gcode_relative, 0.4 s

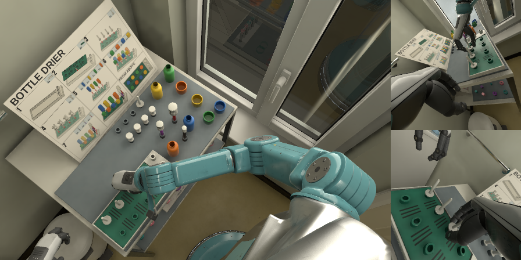R 475 -68 44, 1 0 -100, 96 29 1, 19, tips 15 27 124, 21 62 126, 4 61 125. L 521 165 82, 0 0 -100, -44 90 0, 30, tips 15 -24 125, 21 -69 126, 4 -69 125. Base. Camera 216 -3 1035, 18 -31 -93, -85 -53 1

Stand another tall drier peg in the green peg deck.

T1 G91 G1 X-0.2 Y0.5 Z-8.4 A0.9 B0.0 C0.0 S4.7
T1 M100 (middle) 0.8 1.1 0.9
T2 G91 G1 X0.0 Y0.0 Z0.0 A0.0 B0.0 C0.0 S30.2
